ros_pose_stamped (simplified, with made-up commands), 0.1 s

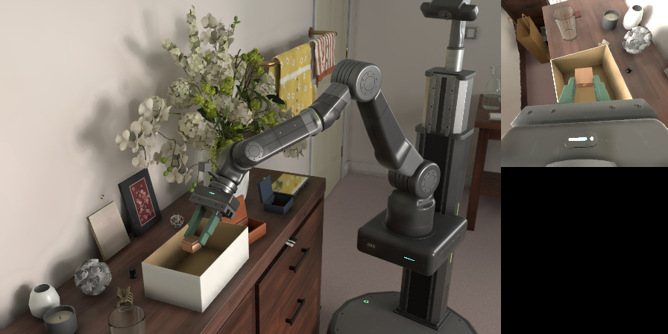R 795 -213 127, 75 5 -66, 6 -100 0, 33. Camera 1530 596 731, -70 -61 -37, -65 76 -2
pose: {position: {x: 0.7951, y: -0.2126, z: 0.1272}, orientation: {x: -0.910, y: -0.030, z: -0.414, w: 0.012}}
gripper: {position: 0.0330}

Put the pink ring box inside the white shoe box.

pose: {position: {x: 0.8276, y: -0.2074, z: 0.1229}, orientation: {x: -0.902, y: -0.093, z: -0.419, w: 0.039}}
gripper: {position: 0.0290}
